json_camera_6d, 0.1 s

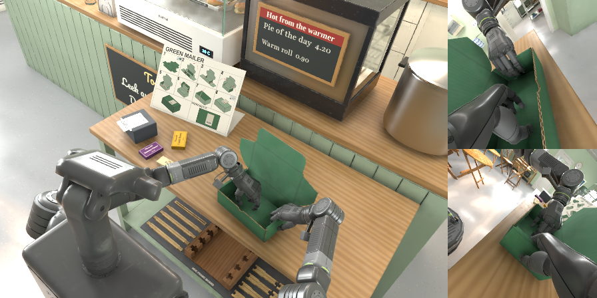R 203 281 1256, -10 68 72, -79 -49 36, 3, tips 17 61 120, 21 80 125, 4 77 125, -13 76 122, -27 80 109. L 87 209 1341, -4 72 70, -91 -31 27, 23, tips 15 -20 124, 15 -72 125, 6 -44 74, -10 -40 66, -21 -39 60. Base. Camera 1896, 5 -72 -70
{"right": {"position": [0.203, 0.281, 1.256], "rotation": [-0.603, 0.538, -0.589, -0.792, -0.492, 0.361], "gripper": 0.003, "thumb": [0.017, 0.061, 0.120], "index": [0.021, 0.080, 0.125], "middle": [0.004, 0.077, 0.125], "ring": [-0.013, 0.076, 0.122], "little": [-0.027, 0.080, 0.109]}, "left": {"position": [0.087, 0.209, 1.341], "rotation": [-0.412, 0.624, -0.664, -0.910, -0.312, 0.272], "gripper": 0.023, "thumb": [0.015, -0.020, 0.124], "index": [0.015, -0.072, 0.125], "middle": [0.006, -0.044, 0.074], "ring": [-0.010, -0.040, 0.066], "little": [-0.021, -0.039, 0.060]}, "base": [0.000, 0.000, 0.000]}

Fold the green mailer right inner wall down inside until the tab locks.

{"right": {"position": [0.203, 0.281, 1.256], "rotation": [-0.602, 0.539, -0.590, -0.792, -0.496, 0.355], "gripper": 0.000, "thumb": [0.019, 0.084, 0.103], "index": [0.021, 0.063, 0.122], "middle": [0.004, 0.070, 0.123], "ring": [-0.013, 0.073, 0.121], "little": [-0.027, 0.080, 0.109]}, "left": {"position": [0.084, 0.218, 1.349], "rotation": [-0.411, 0.621, -0.668, -0.911, -0.315, 0.267], "gripper": 0.022, "thumb": [0.014, -0.022, 0.124], "index": [0.014, -0.073, 0.125], "middle": [0.006, -0.043, 0.074], "ring": [-0.010, -0.040, 0.066], "little": [-0.021, -0.039, 0.059]}, "base": [0.000, 0.000, 0.000]}
